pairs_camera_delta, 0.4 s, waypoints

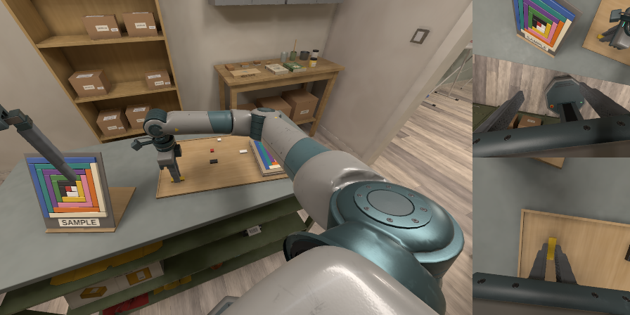R -242 81 714, 0 72 69, -19 -68 71, 16. L -376 62 304, 0 72 69, 77 -44 46, 128. Base. Head -40 44. Camera 1440, 0 -72 -69

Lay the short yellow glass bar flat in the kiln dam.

R: position x=+16 y=-30 z=-22 rotation rx=+0.3 ry=+0.1 rz=-0.7 grip=-16 | L: position x=+1 y=+0 z=+0 | base forward=+0 left=+0 turn_left=+0.1 | head pan=+0.2 tilt=+0.0
